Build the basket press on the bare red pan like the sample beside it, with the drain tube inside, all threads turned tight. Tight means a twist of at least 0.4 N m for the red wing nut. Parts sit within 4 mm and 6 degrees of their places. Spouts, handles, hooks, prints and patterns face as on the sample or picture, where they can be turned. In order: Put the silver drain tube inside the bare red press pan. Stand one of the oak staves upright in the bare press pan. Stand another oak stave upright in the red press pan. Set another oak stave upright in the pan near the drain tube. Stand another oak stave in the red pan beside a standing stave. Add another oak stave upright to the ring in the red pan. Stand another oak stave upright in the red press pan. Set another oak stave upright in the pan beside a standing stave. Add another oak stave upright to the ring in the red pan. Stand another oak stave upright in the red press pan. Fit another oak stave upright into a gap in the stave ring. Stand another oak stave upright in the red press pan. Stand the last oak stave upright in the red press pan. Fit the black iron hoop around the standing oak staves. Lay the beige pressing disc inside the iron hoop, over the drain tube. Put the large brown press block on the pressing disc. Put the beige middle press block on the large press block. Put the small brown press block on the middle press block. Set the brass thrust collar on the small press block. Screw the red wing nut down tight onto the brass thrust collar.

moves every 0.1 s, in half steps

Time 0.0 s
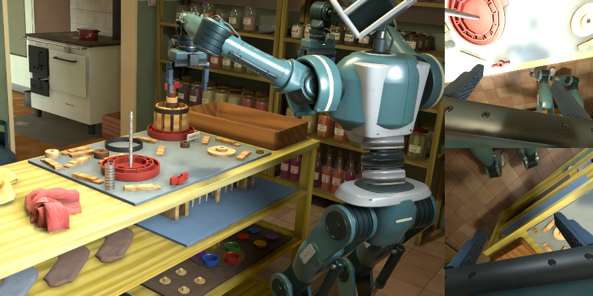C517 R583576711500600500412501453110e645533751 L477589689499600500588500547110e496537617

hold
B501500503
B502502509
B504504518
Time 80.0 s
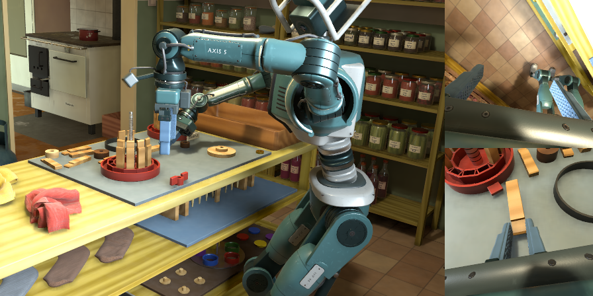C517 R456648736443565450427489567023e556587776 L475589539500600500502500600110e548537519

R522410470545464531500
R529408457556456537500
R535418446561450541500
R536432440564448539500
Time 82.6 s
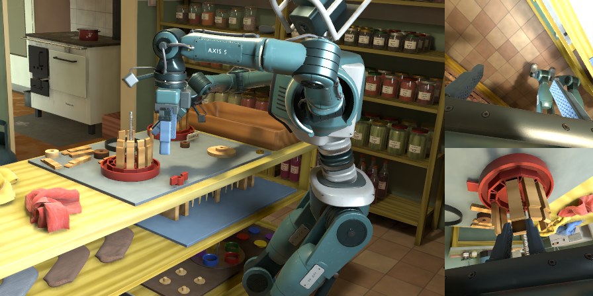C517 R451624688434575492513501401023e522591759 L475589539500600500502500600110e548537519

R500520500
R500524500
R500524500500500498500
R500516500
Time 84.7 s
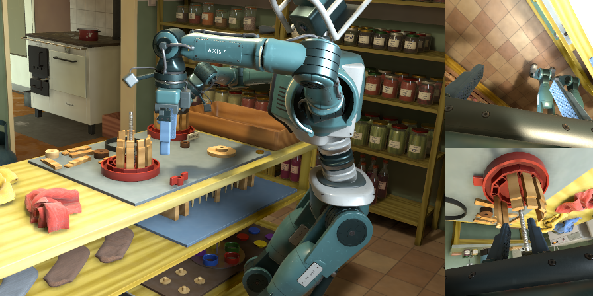C517 R456615689435575492513501401029e522587760 L475589539500600500502500600110e548537519

hold
hold
hold
B501501502
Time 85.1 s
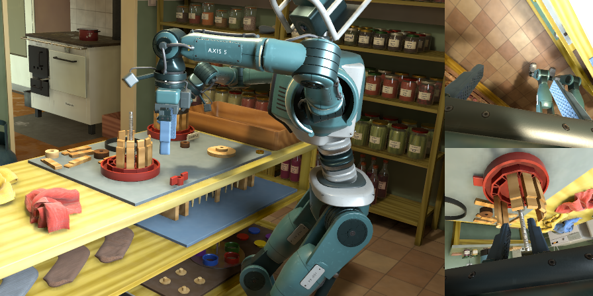C517 R456615689435575492513501401029e522587760 L475589539500600500502500600110e548537519

B505506510
B511513522
B517520534
B521527544
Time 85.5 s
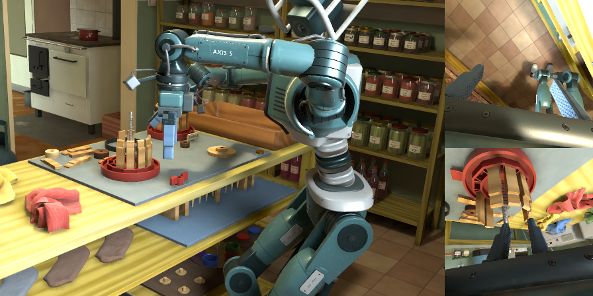C517 R449615676435575488519501402029e511587751 L478589528500600499496501600110e551537512

B524531550
R500500498 B525533553
B525533554
B524531551
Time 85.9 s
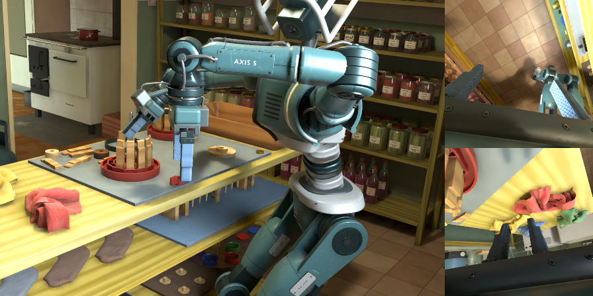C517 R434615639438575478535501406029e483587724 L487589498500600500480500598110e562538495

B521526544
B517521535
B512514524
B506507512
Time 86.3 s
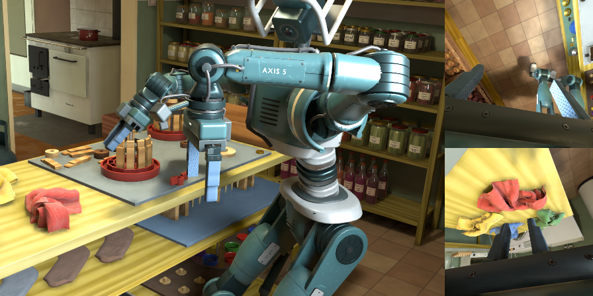C517 R428615613441576471545501411029e467587703 L496589478500600500469500595110e571538484

B505503509
B513505519
B526510535
B537516550
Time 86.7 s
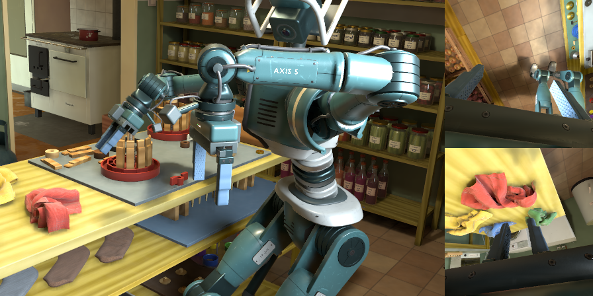C517 R423615601443575467551501414029e457587692 L500588471500600499463501593110e574537480

B544520560
B546521564
B544520562
B539517555
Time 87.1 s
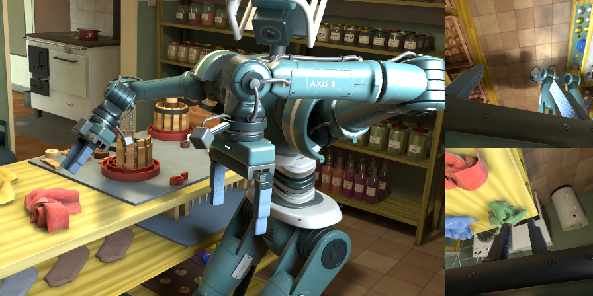C517 R412615559450575457566501425029e428587656 L512589446500600500446500584110e584538470

B530513542
B518508526
B506503510
hold
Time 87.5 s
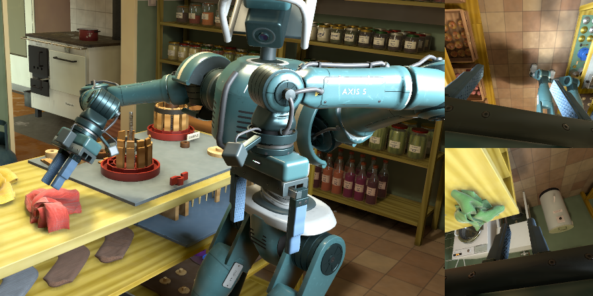C517 R410615539454576453572501431029e417587637 L520589435500600500439500579110e589538466

hold
hold
hold
hold
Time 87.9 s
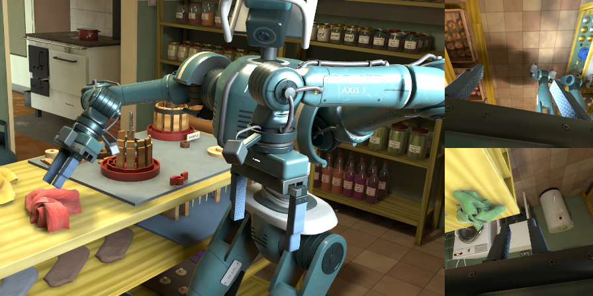C517 R410615540454575453572501431029e417587638 L520589436500600500439500579110e589537466

R500500502500502498500
R498502508498512491500
R497502514493524482511
R494506529488546467500
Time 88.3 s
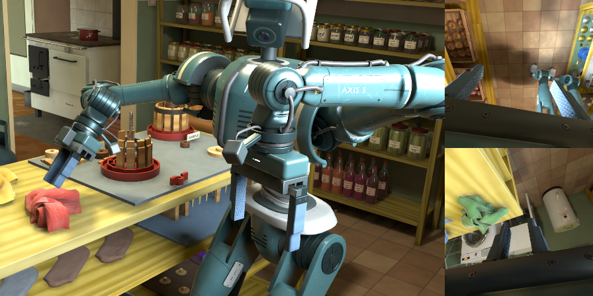C517 R410615542455577455565494425032e417588638 L520589436500600500439500579110e589537466

R491508545484568454500
R489510557483578450500
R487512565483584452500
R484512570486588455500
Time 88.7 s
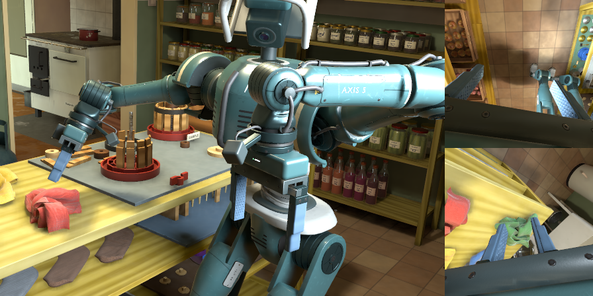C517 R408617552461586466517471406040e419589643 L520589436500600500439500579110e589537466

R483512574488590459500
R480512580489590463500
R480512584492592466500
R481512588496592469500
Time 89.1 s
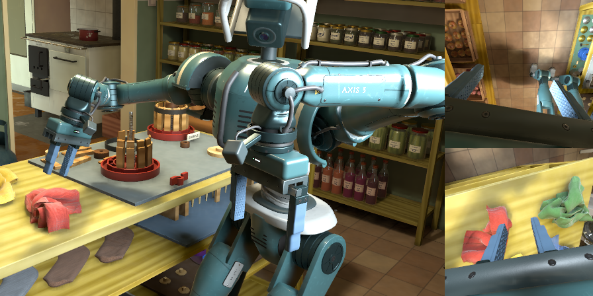C517 R404620572472595484437469429040e423588653 L520589436500600500439500579110e589537466

R481514588497592473500
R478514591500594480500
R478516593503594482500
R478516593505594485500
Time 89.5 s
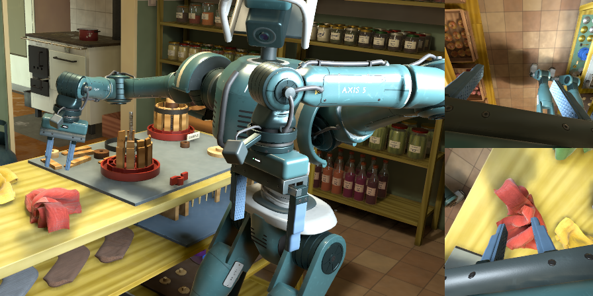C517 R400623592483598499402483490040e428585664 L520589436500600500439500579110e589537466

R477516595506594489500
R477516597509594494500
R477516597513594496500
R477516597514592501500
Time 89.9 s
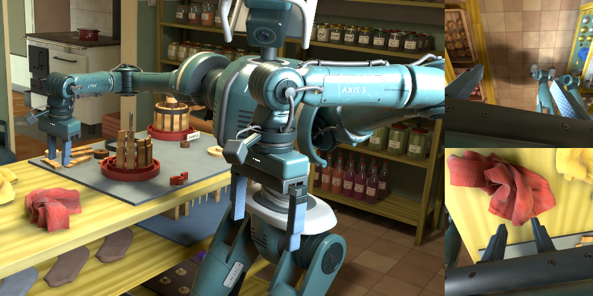C517 R395627614494599515419486558040e433580672 L520589436500600500439500579110e589537466

R477518597518592503500
R479520598519592506500
R477520595522592510500
R478518593526590515500
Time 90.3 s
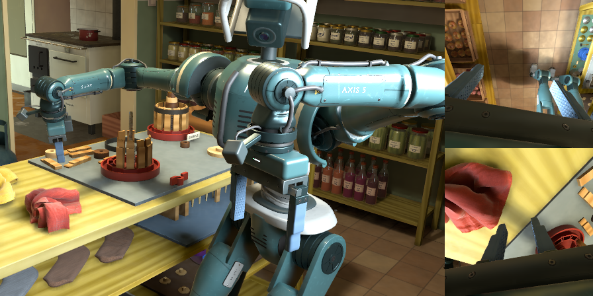C517 R391631635505595529477472593040e436576676 L520589436500600500439500579110e589537466

R480518594527588518500
R480520592528588522500
R481522588532588525500
R481524586535586527500
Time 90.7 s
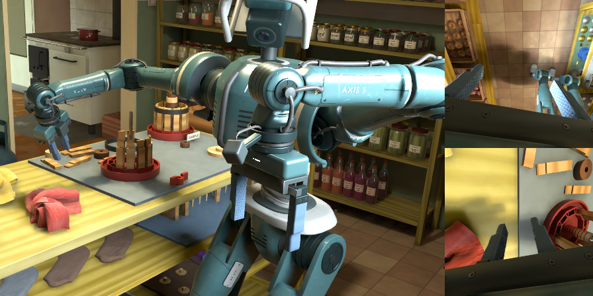C517 R386635656516589543545454577040e437577677 L520589436500600499439500579110e589537466

R484524582539584532500
R485524579540582534500
R485524575542580537500
R489526569545576541500
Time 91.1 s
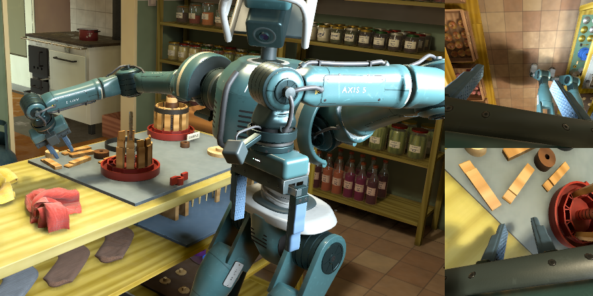C517 R383641674527579555588457518040e435582674 L520589436500600499439500579110e589537466

R490526563548574544500
R493528556547566542500e485526473
R495528546541556539500
R496524530529538528500
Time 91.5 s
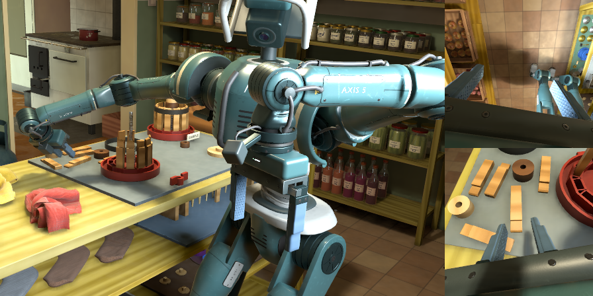C517 R382647686536567565591490460040e432588668 L520589436500600500439500579110e589538466

R501520516515520515500
R500512508507506505500
R500506502
R500502500500500500500
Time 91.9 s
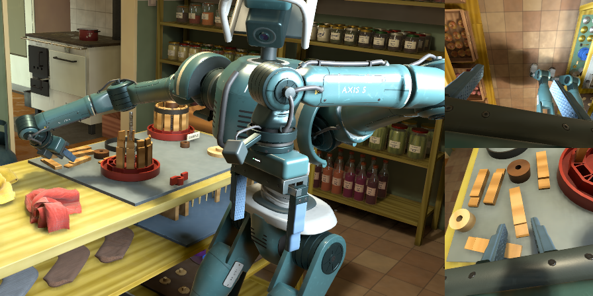C517 R382650689538564567587499452040e431590666 L520589436500600499439500579110e589537466

hold
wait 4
R502500502
hold
hold
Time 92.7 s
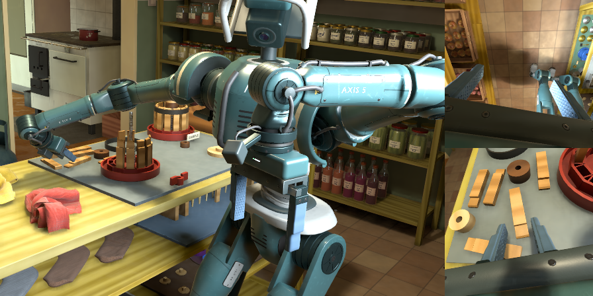C517 R382650689538564567587499451040e431590666 L520589436500600499439500579110e589537466

hold
R500510500
R500520498
R500524498
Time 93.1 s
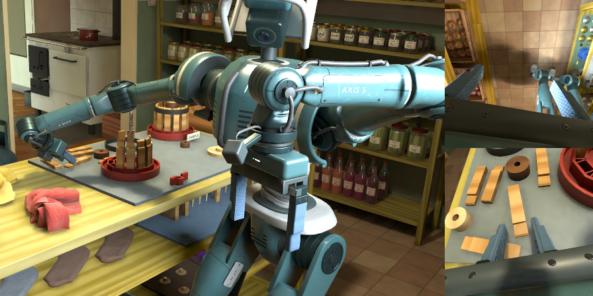C517 R382653689538564567587499451040e431591666 L520589436500600499439500579110e589537466

R500522500500498502500
R500514500
R500506500500500500500
hold
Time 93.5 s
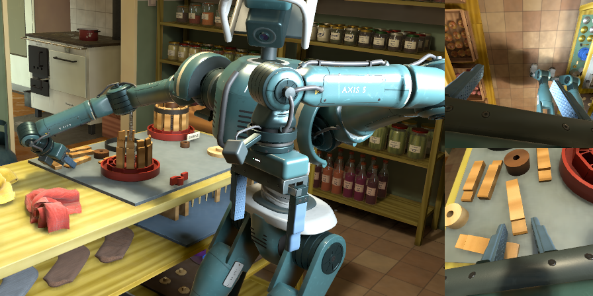C517 R382656689537564567588500452040e431593665 L520589436500600499439500579110e589537466

hold
hold
R500498500500500500460
hold
R500500500
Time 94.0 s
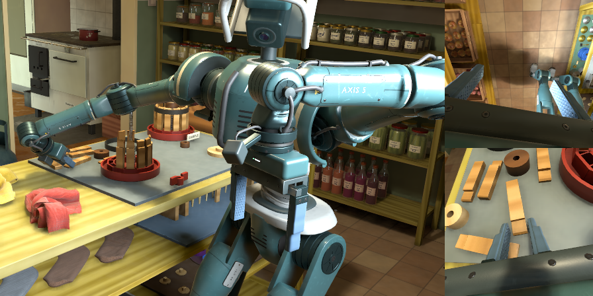C517 R382655689537564567588500452025e431593665 L520589436500600499439500579110e589537466

hold
hold
hold
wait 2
R500492498498500500500
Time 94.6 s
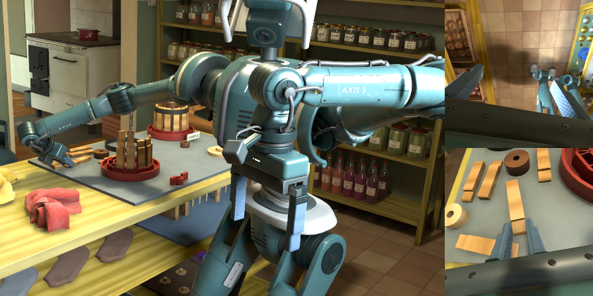C517 R382655689537564567588499452023e431593665 L520589436500600499439500579110e589537466

R505482495495498495500
R517464485483490484500
R531450476467484471500
R547440470451476460500
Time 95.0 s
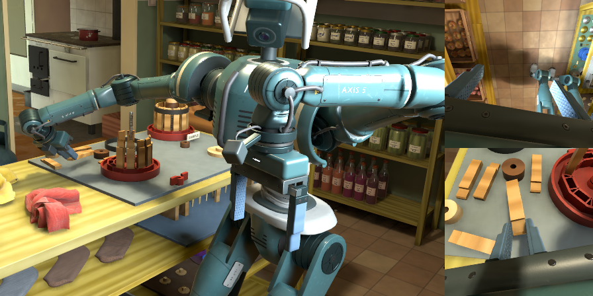C517 R387646685542570558590478463023e433587670 L520589436500600499439500579110e589537466

R555436468440470452500
R560432475434466452500
R558432483429462458500
R558432493426460463500
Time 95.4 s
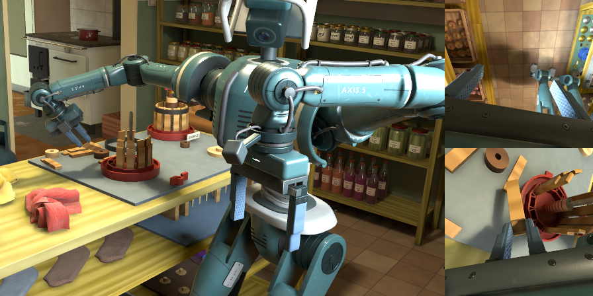C517 R400632680553578533580441510023e440573680 L520589436500600499439500579110e589537466

R556436503425460469500
R551444510421460474500
R548452517420460480500
R541464528421460489500
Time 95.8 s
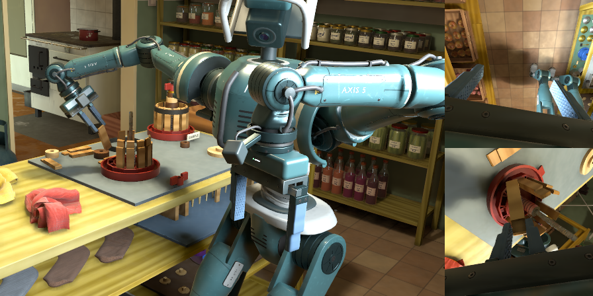C517 R411620683561579502559453566023e449559686 L520589436500600499439500579110e589537466

R536478536420460494500e523468509
R527498538427464500500e508484502
R519512538440472503500
R513518525463482503500
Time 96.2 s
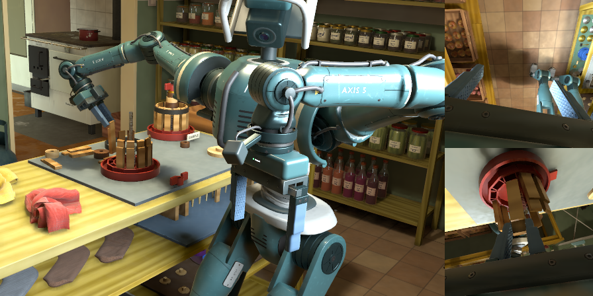C517 R417620690563574476540495591023e452556687 L520589436500600500439500579110e589538466

R508518512481490502500
R505512505
hold
R500500500500498500500
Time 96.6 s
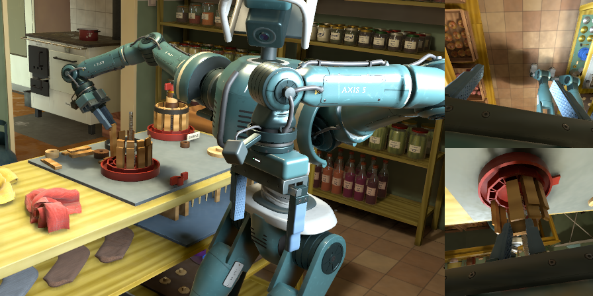C517 R417622691563574475537500593023e451557687 L520589436500600499439500579110e589537466

R500500500
R500500498500500500500
hold
R500500500
R500504500
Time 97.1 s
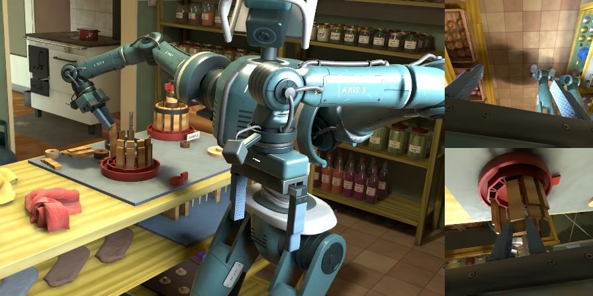C517 R417622691563574475537500593023e451557687 L520589436500600499439500579110e589537466

R500508498500500502500
R500514498
R500518500
R500522500500502500500
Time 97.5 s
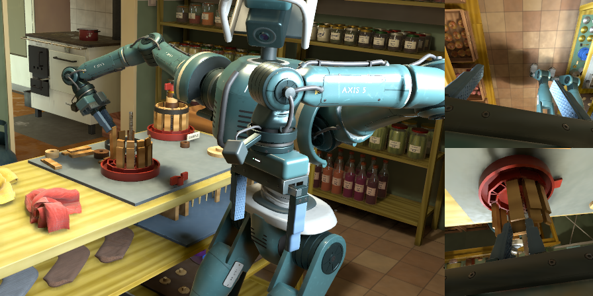C517 R418625691562574475537501593023e451557687 L520589436500600499439500579110e589537466

R500524500
R500520500
R500514500
hold
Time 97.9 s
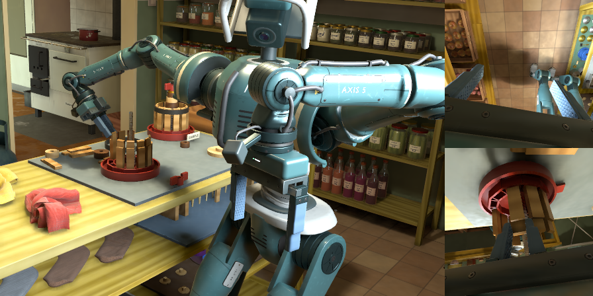C517 R418629691562574474538501593023e450559687 L520589436500600499439500579110e589537466

hold
hold
R500502500500500500510
R500502500500500500506
hold
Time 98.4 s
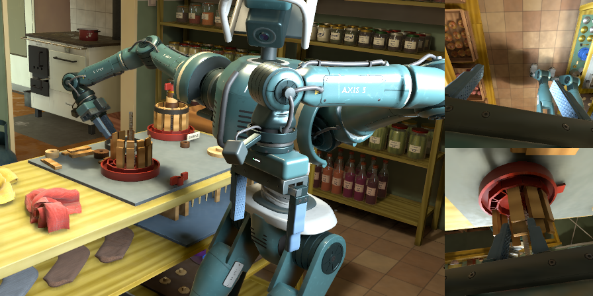C517 R418630691562574474538501593029e450559687 L520589436500600499439500579110e589537466

R500500500
R496496501
R491490504
R484484507508502500500
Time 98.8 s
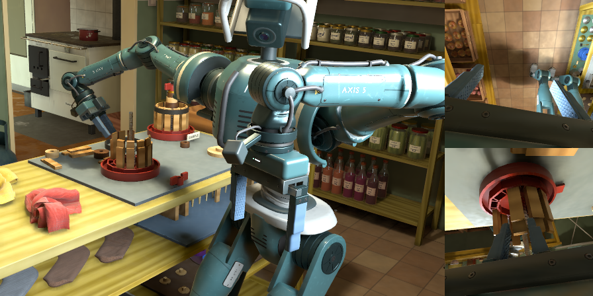C517 R417629691562574474538501593029e449560686 L520589436500600499439500579110e589537466

R478480510521510496500
R477484514540520492504
R481496515561530490500
R485510513577538493500
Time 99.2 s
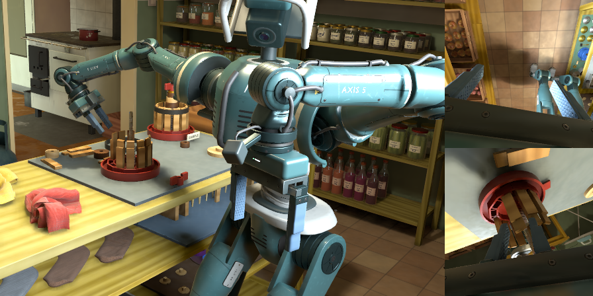C517 R412626694564576488550471582033e447561685 L520589436500600499439500579110e589537466

R489518514584542496500
R489524512585542502500
R490530508584542508500
R492536509585542515500
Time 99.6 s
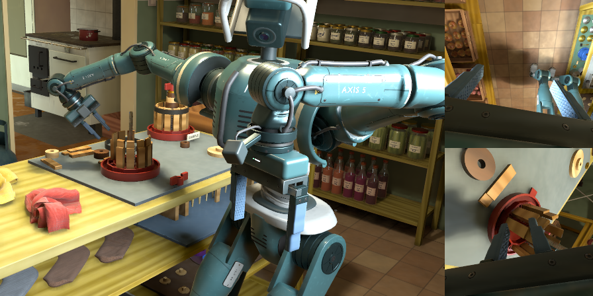C517 R410631697565574517569434529033e445564684 L520589436500600499439500579110e589537466

R492538509583540522500
R492540509582538528500
R494540509581536534500
R494542511578532538500
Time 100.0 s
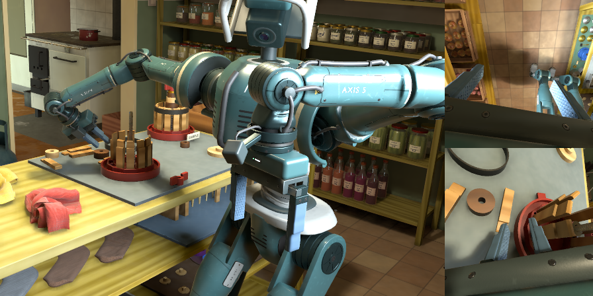C517 R408640699560566545580450467033e442570682 L520589436500600499439500579110e589537466

R496540511574530541500
R496538511562524539500
R500534510543516529500
R502524509523508517500
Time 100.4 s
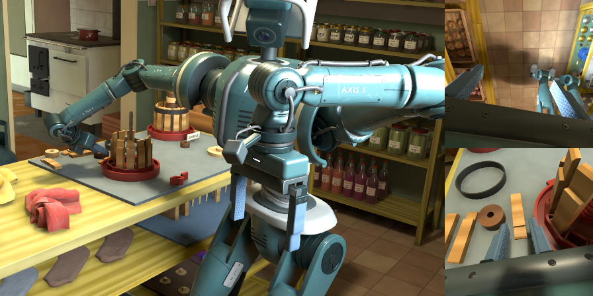C517 R407648701553555564579495439033e440578680 L520589436500600499439500579110e589537466

R501514504509502508500
hold
R500502500500500500500
hold
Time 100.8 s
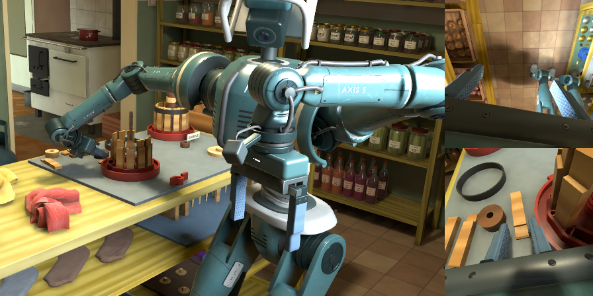C517 R408650702552554566579500438033e440579680 L520589436500600499439500579110e589537466

hold
hold
hold
R500510500
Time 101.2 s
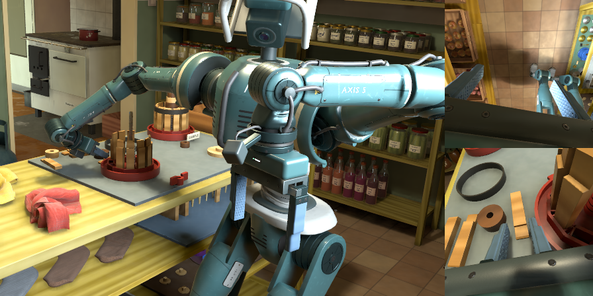C517 R408650702552554566579500438033e440579680 L520589436500600499439500579110e589537466

R500520500
R500522500
R500520500
R500514500
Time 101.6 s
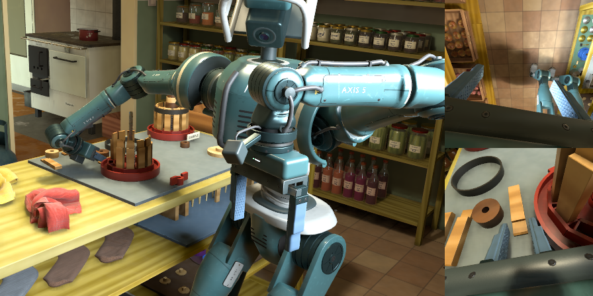C517 R408655702552554566579500438033e439582678 L520589436500600499439500579110e589537466

hold
hold
R500500500500500500467
hold
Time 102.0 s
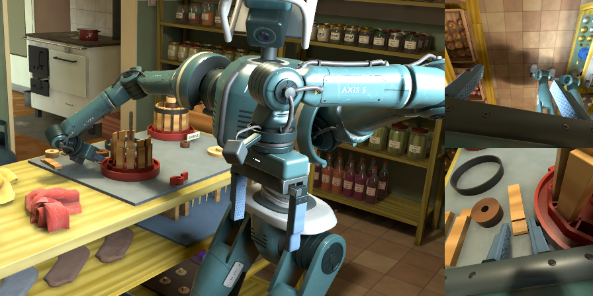C517 R408655702552554566579500438025e439583678 L520589436500600499439500579110e589537466

hold
hold
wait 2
R500490498498500498500
R500476498495498495500
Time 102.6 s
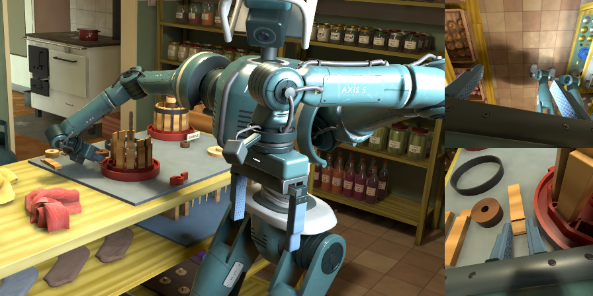C517 R408654702552554566579499438023e439582678 L520589436500600499439500579110e589537466

R499448496484490487500
R499422494470482476500
R504404489454472465500
R511396484441464456500
